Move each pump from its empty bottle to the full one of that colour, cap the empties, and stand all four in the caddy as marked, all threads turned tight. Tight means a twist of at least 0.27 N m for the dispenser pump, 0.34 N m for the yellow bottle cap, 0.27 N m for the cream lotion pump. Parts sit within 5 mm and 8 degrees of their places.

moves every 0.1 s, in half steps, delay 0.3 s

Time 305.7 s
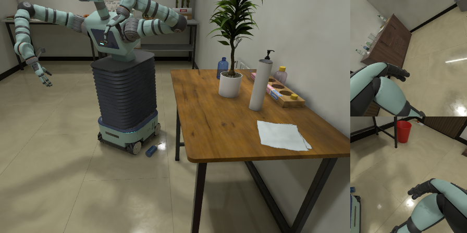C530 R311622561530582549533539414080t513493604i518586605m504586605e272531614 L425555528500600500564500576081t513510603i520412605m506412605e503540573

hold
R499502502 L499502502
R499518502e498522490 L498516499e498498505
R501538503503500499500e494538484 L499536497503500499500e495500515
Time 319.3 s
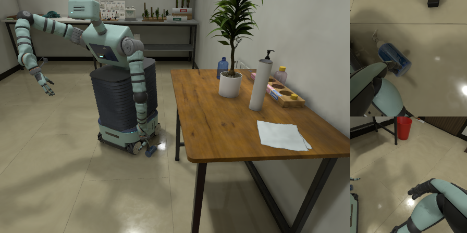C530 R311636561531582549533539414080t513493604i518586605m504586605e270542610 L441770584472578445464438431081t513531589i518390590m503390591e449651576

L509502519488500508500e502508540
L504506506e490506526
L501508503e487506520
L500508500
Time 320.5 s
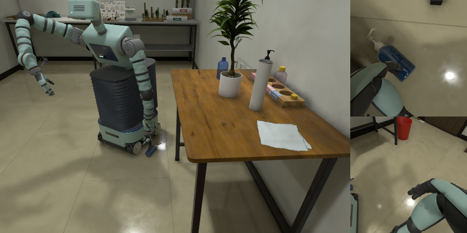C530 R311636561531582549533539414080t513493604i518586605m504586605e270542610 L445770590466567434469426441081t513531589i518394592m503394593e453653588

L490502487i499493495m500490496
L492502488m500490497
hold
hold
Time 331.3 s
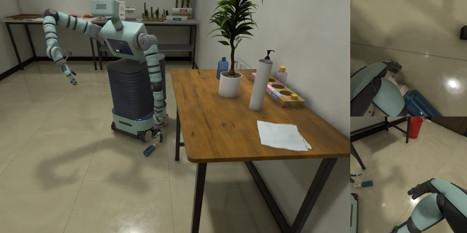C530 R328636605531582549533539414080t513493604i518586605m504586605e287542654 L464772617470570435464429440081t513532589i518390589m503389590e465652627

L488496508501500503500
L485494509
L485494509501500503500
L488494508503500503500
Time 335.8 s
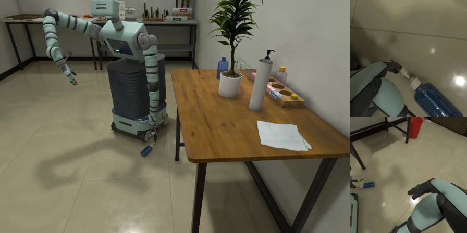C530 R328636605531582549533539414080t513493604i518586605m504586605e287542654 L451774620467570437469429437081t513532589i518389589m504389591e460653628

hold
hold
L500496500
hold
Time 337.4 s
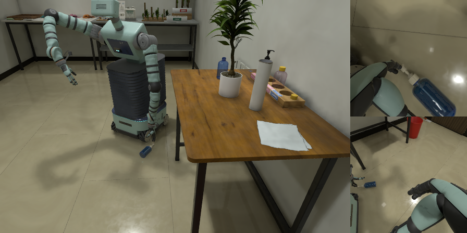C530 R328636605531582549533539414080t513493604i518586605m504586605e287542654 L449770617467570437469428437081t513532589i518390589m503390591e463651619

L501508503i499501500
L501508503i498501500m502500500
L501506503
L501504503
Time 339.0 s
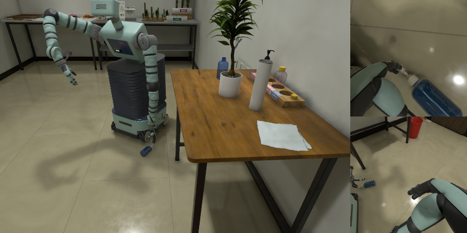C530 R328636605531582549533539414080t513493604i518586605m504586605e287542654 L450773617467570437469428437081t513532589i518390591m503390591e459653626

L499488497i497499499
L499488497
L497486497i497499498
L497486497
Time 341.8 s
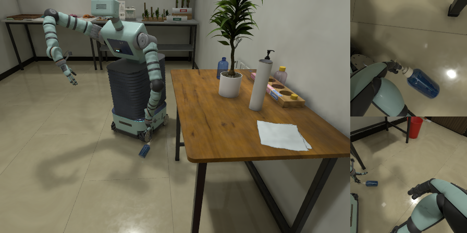C530 R328636605531582549533539414080t513493604i518586605m504586605e287542655 L443753605465565433472424442081t513532589i518390589m503389591e469639599

L488482473
L488486477
L490488483
L495492491i496500500
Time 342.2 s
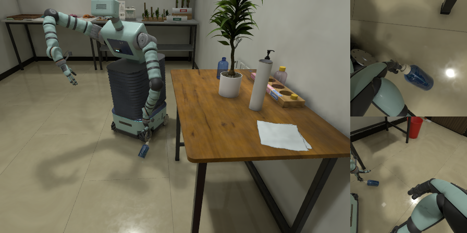C530 R328636605531582549533539414080t513493604i518586605m504586605e287542655 L440748599465565433472424442081t513532589i518390589m504389591e468635593

L499496497
hold
hold
L498496495
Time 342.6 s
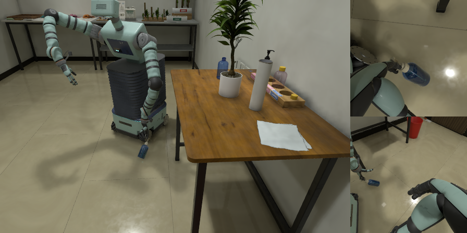C530 R328636605531582549533539414080t513493604i518586605m504586605e287542655 L439747596465565433472424442081t513532589i518390589m504389591e467634592

L494494489500500500500
L490492483501500498500
L488492477503500499500
L486492472503500499500
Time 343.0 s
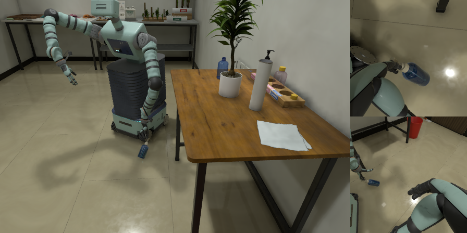C530 R328636605531582549533539414080t513493604i518586605m504586605e287542655 L438746595465565433472424441081t513532589i518390590m504389591e467634591

L485492469503500497500
L483492469503500497500
L483494469503500499500
L483496469
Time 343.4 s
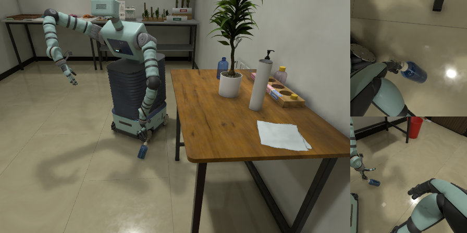C530 R328636605531582549533539414080t513493604i518586605m504586605e287542655 L436745590466567434471426439081t513532589i518390590m504389591e463631587

L483496469500500500500m503501500
L483498469500500500500
L483500469500500500500
L485502469501500498500m503501501
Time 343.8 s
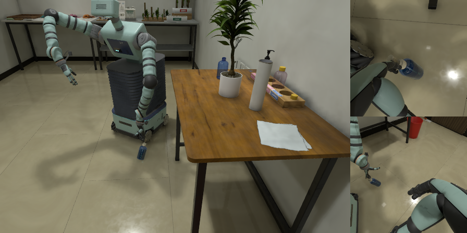C530 R328636605531582549533539414080t513493604i518586605m504586605e287542655 L432744583466569436470428438081t513532589i518390590m504389591e458628584

L484504471
L485504474500500500500i497499499
L488504477
L488504477501500498500i498498499
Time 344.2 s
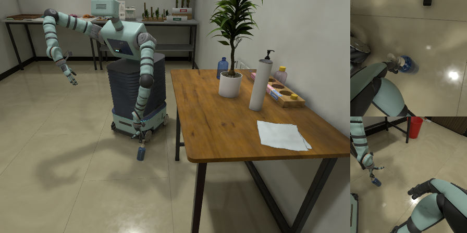C530 R328636605531582549533539414080t513493604i518586605m504586605e287542655 L428745576467571437469429437081t513532589i517391590m503389590e451627582

L487506479
L491506481500500500500i498498498e478510510
L493504486e484510511
L495504491e484510511
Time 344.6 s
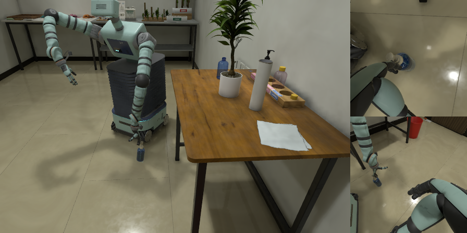C530 R328636605531582549533539414080t513493604i518586605m504586605e287542655 L425746570468572438468430436081t513532589i518391591m503389591e444627583

L496502494e487510510
L499500497i497497498e492508508
L502500501e497508507
Li497498498e499508506
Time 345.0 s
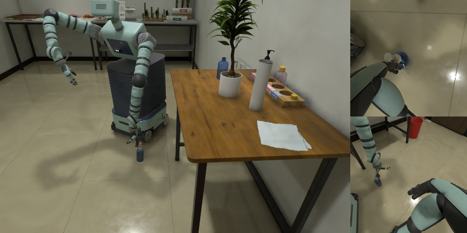C530 R328636605531582549533539414080t513493604i518586605m504586605e287542655 L424748567468572439468431435081t513532589i518391590m503390591e441628584

hold
Lm504500500
L502498501
L502496501
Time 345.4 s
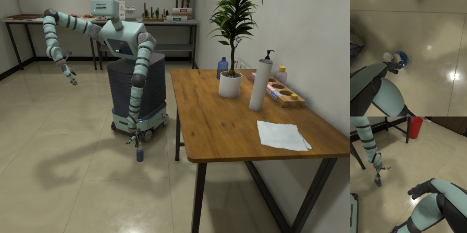C530 R328636605531582549533539414080t513493604i518586605m504586605e287542655 L423748566468572439468431435081t513532589i518389590m503390591e441628584

L502494501m505500500e507502503
L500490500e509500500
L499488497i497500499e506496496
L500482496i496500499e507492494
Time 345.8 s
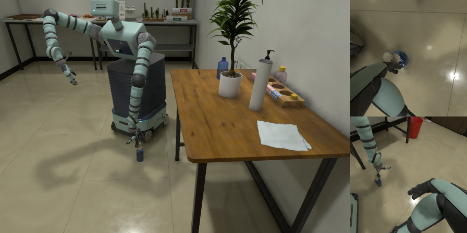C530 R328636605531582549533539414080t513493604i518586605m504586605e287542655 L423747566468572439468431435081t513532589i518389589m503389591e442628583

L499474497500500500500e512486488
L499468497i497499500m502502501e515482485
L498464499i501500501m498500500e522478481
L500460500i502501501e522474481
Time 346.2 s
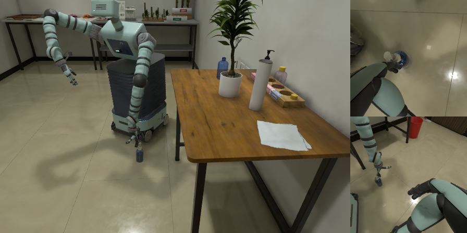C530 R328636605531582549533539414080t513493604i518586605m504586605e287542655 L423745564468572438468430436081t513532589i516390589m506389591e445625581

L504464506m498500500
L505472509
hold
L501494503
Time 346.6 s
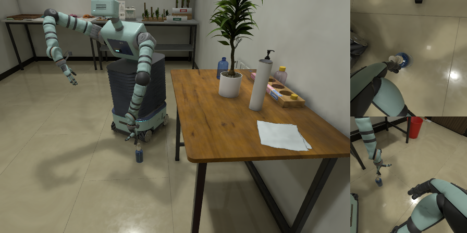C530 R328636605531582549533539414080t513493604i518586605m504586605e287542655 L422737564468572438468430435081t513532589i517390590m505389591e451620577

hold
hold
hold
hold
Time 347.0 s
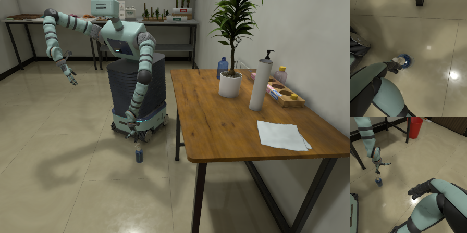C530 R328636605531582549533539414080t513493604i518586605m504586605e287542655 L423735565468572438468431435081t513532589i518390590m504389591e452618576

L501496503
hold
L501496503
hold
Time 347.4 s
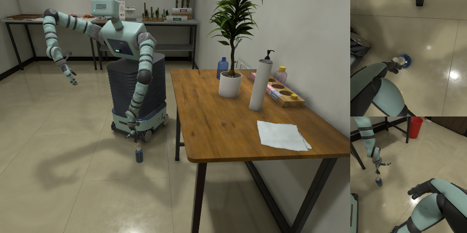C530 R328636605531582549533539414080t513493604i518586605m504586605e287542655 L423735565468572438468431435081t513532589i518390590m504389591e452618576

hold
L501496503t500499501i500501501
Lt500496504i501505505m500503502
Lt500489510i502512510m501510508
Lt500484512i502516512m501516512
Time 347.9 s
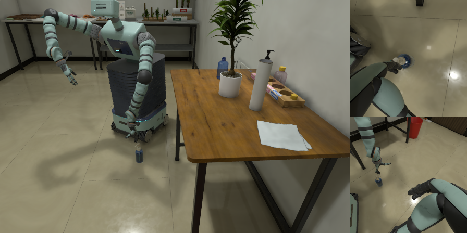C530 R328636605531582549533539414080t513493604i518586605m504586605e287542655 L423735565468572438468431435081t513531589i518390590m504389591e452618576

Lt500483509i501516509m501517511
Lt500489505m501512507
hold
hold
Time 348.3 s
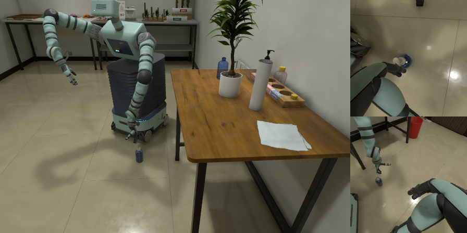C530 R328636605531582549533539414080t513493604i518586605m504586605e287542655 L423735565468572438468431435081t513516601i520405602m505404602e452618576

hold
B503499500
B511494500
B522488500
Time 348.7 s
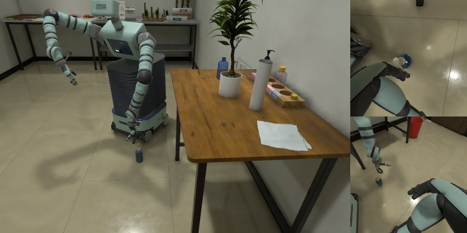C530 R328636605531582549533539414080t513493604i518586605m504586605e287542655 L423735565468572438468431435081t513511603i519414605m505410605e452618576

B533482500
B542478500
B548475500
B551473500
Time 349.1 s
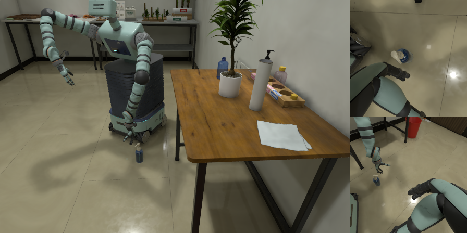C530 R319636599530582549533539414080t513493604i518586605m504586605e278542648 L415735559468572439469430435081t513511603i519414605m505410605e444619570

B551473500
B548474500
B543478500
B534483500
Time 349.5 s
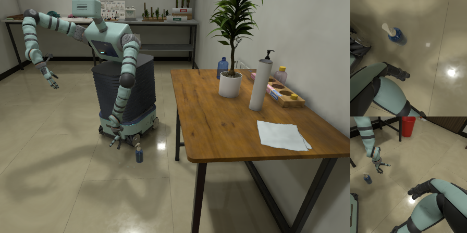C530 R299636585531582549533539414080t513493604i518586605m504586605e258542634 L394735544468572439468431435081t513511603i519414605m505410605e424618555

B523488500
B511494500
hold
hold
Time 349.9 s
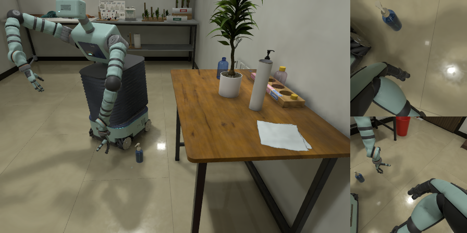C530 R285637574531581549533539414080t513493604i518586605m504586605e244542624 L380735534468572439468431435081t513511603i519414605m505410605e410618545

hold
hold
hold
hold
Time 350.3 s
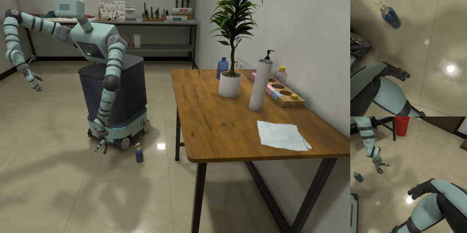C530 R285636574531582549533539414080t513493604i518586605m504586605e243542623 L380735534468572438469430435081t513511603i519414605m505410605e409618545

L519498517503512493500t500495501i501499500m500501500
L537504534507524485500t500489501i501505500m500507500e497500501
L548506545508532482500t499485501i500510500m500512500e511508505
L557508554510538478500t499487500i500510499m500512500e518512508
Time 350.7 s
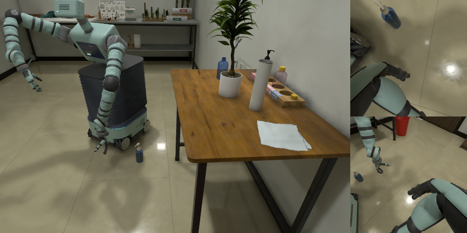C530 R284636574531582549533539414080t513493604i518586605m504586605e243542623 L381735535467573441464432436081t513510604i520415606m505410605e409618545

L565510560511542474500t500495500i500509499m500512500e523516512
L567510565512544473500t500496500i500504500m500505500e519518515
L571510567513546471500i500503500m500505500e516522518
L571510567513546471500t500493500i500502500m500501500e517526521
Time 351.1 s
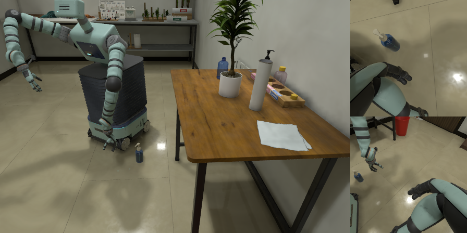C530 R284636574531582549533539414080t513493604i518586605m504586605e243542623 L394738547465583456437445446057t513495604i520427605m505424605e414620546

L569512566513546471500t500499500i500501500m500502500e515530524
L566512564513546471500e517532530
L563510561512544473500e511532529
L559510559511540476500m500501500e512532532
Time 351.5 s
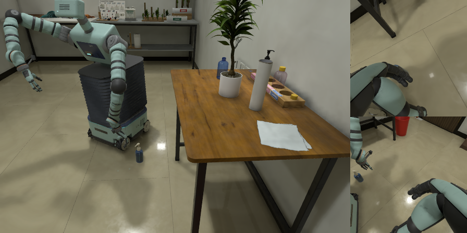C530 R284636574531582549533539414080t513493604i518586605m504586605e243542623 L410741562473593477411466469049t513490605i520430605m505428605e419625551

L553510552510536478500e510530533
L547508547509532480500e508528532
L540506542508528482500e510526531
L535504535507524485500e506522527
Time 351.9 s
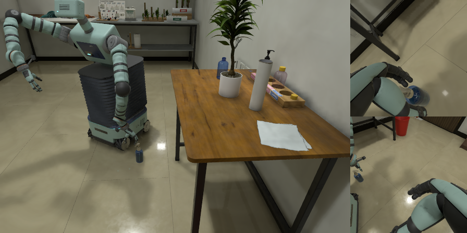C530 R284636574531582549533539414080t513493604i518586605m504586605e243542623 L423745576486599492401486497050t513492605i520429605m505429605e422632557

L529504528505520489500e499518522
L523504523502516490500
L513500515501508494500
L503498503501502498500
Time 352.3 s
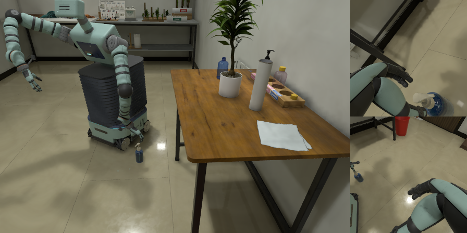C530 R284636574531582549533539414080t513493604i518586605m504586605e243542623 L432746584497600499401497516050t513492605i520429605m505429605e423637563

hold
L500496500
hold
L500500500
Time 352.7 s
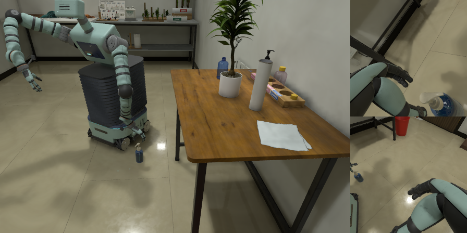C530 R284636574531582549533539414080t513493604i518586605m504586605e243542623 L433747586500600500402500520050t513492605i520429605m505429605e423638565

L496522498
L495542498
L496550498
L497550501
L499544502
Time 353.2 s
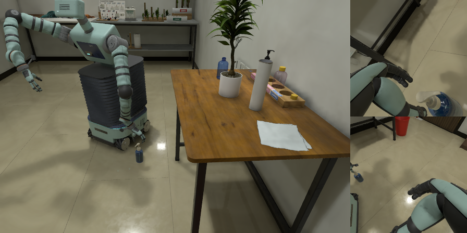C530 R284636574531582549533539414080t513493604i518586605m504586605e243542623 L433752585500600500402500520050t513492605i520429605m505429605e421641569

L500536500t500497500i500503500m500503500
L500528500i500501500m500502500
L500518500t500490499i500505500m500505499
L499508502t500499500i500501500m500501500
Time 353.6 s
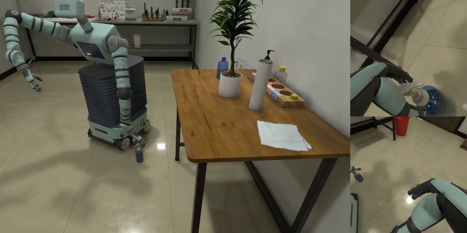C530 R284636574531582549533539414080t513493604i518586605m504586605e243542623 L433763585500600501402500520049t513492605i520430605m505430605e417648580

L501500503t500492499i500505499m500505499
Lt500502500i500501500m500500501
hold
Lm500498500
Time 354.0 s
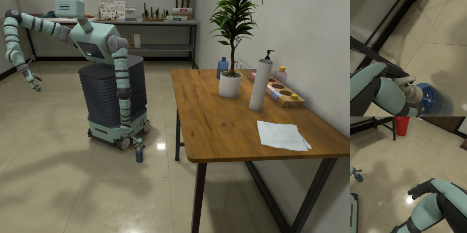C530 R284636574531582549533539414080t513493604i518586605m504586605e243542623 L432766585500600500402500520040t513486604i520434605m505434605e415650585

Li500499500
L498496499
L499496497
hold
hold
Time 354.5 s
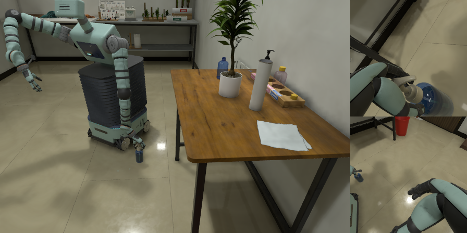C530 R284636574531582549533539414080t513493604i518586605m504586605e243542623 L433766585500600500402500520042t513487604i520434605m505433605e415650585

hold
Lt500494500i500506500m500505500
Lt500489500i500511500m500511500
Lt500488500i500512500m500512500
Lt500490500i500511500m500511500
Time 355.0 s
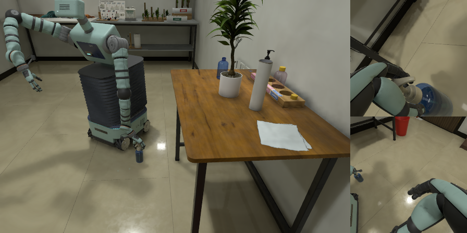C530 R284636574531582549533539414080t513493604i518586605m504586605e243542623 L432766585500600500402500520040t513487604i520435605m505434605e415650585

Lt500497499i500501499m500501499
Lt501485495i499505497m500505497
L499496502t503475490i498510496m500509495
Lt503474490i498512496m500511495
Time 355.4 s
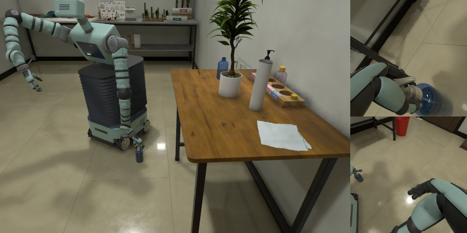C530 R284636574531582549533539414080t513493604i518586605m504586605e243542623 L432766585500600500402500520023t513479605i521444606m505443606e415650585

Lt503474490i498515496m499514495
hold
hold
hold
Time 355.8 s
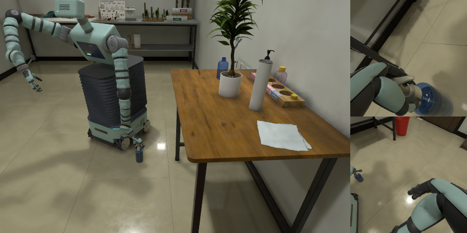C530 R284636574531582549533539414080t513493604i518586605m504586605e243542623 L432766585500600500402500520021t513476604i521443605m505443605e415650585

hold
hold
L500490500
L500482500
L500476500
